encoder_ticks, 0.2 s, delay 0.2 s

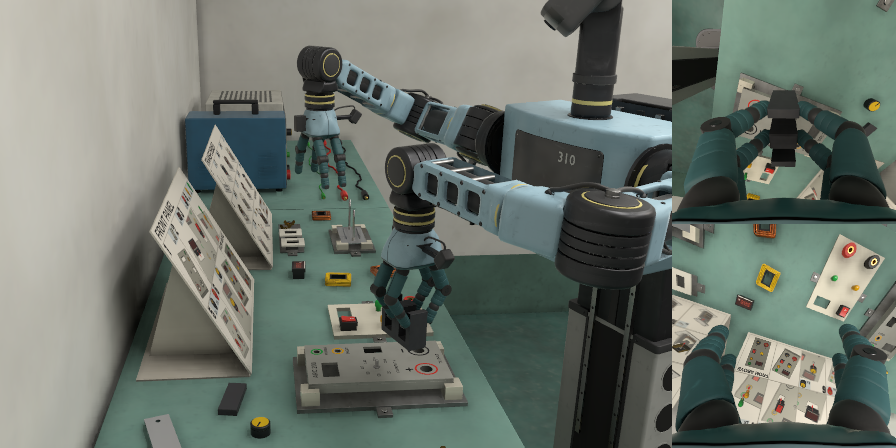R joints -64 77 90 118 98 -115 -73, 314 -453 267, 0 0 -100, 0 100 0, 112, tips 19 -66 131, 19 66 131, -19 66 131, -19 -66 131. L joints 92 23 -88 109 -87 92 86, 386 16 171, 0 -1 -100, 100 0 0, 23, tips 19 19 130, 19 -20 131, -19 -20 131, -19 19 131. Torso joints 729. Base. Camera 929 858 635, -42 -85 -31, -90 44 1
1321,2929,3078,3393,3162,734,1222,112,19,-66,131,19,66,131,-19,66,131,-19,-66,131,3097,2309,1052,3288,1058,3097,3029,23,19,19,130,19,-20,131,-19,-20,131,-19,19,131,729,0,0,2048

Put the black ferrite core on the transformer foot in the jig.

1322,2927,3078,3394,3162,734,1221,112,19,-66,131,19,66,131,-19,66,131,-19,-66,131,3098,2309,1053,3289,1059,3098,3030,8,19,-2,120,19,14,112,-19,14,112,-19,-14,113,729,-12,-49,2030
